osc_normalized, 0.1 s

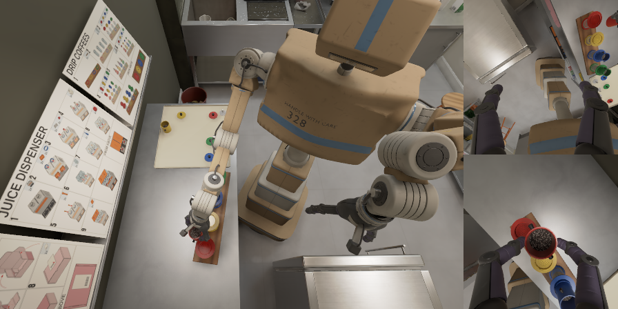R 553 -233 232, 32 -10 -94, -27 -96 1, 46, tips 0 -31 146, 0 31 146. L 384 144 559, 0 0 -100, 0 -100 0, 126, tips 0 75 146, 0 -74 147. Base. Camera 601 -48 1134, -41 -22 -89, -47 88 0

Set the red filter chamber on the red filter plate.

[0.046, 0.084, -0.062, -0.006, -0.002, 0.017, 0.51, 0.000, 0.000, 0.000, 0.000, 0.000, 0.000, 0.001, 0.003, 0.000, 0.000, 0.000, 0.000, -1.00, 0.000, 0.000, 0.000, 0.000, 0.000, 0.000, 0.000, 0.000, 0.000]
